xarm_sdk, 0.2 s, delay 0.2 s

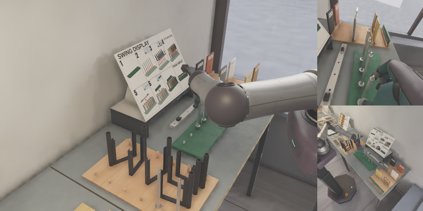R 430 -279 128, 28 -25 -93, -67 -74 0, 21, tips 15 22 124, 15 72 125, 6 43 74, -10 40 66, -22 39 60. Base. Camera 393 773 773, 17 -83 -53, -98 -21 1
arm.set_servo_cartesian([430.2, -278.6, 128.0, -180.0, -22.3, -41.9])
arm.set_gripper_position(185)
arm.move_thumb(15.3, 21.6, 124.1)
arm.move_index(15.1, 71.9, 125.3)
arm.move_middle(6.5, 43.2, 74.3)
arm.move_ring(-9.9, 40.4, 65.8)
arm.move_little(-21.7, 38.8, 59.5)
base.move(0.0, 0.0, 0.0)

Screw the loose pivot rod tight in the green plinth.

arm.set_servo_cartesian([429.4, -279.3, 53.2, -180.2, -22.7, -41.3])
arm.set_gripper_position(183)
arm.move_thumb(15.2, 21.8, 124.1)
arm.move_index(15.1, 71.6, 125.6)
arm.move_middle(6.4, 43.3, 74.5)
arm.move_ring(-9.9, 40.4, 65.3)
arm.move_little(-21.3, 39.3, 59.2)
base.move(0.1, 0.0, 0.0)
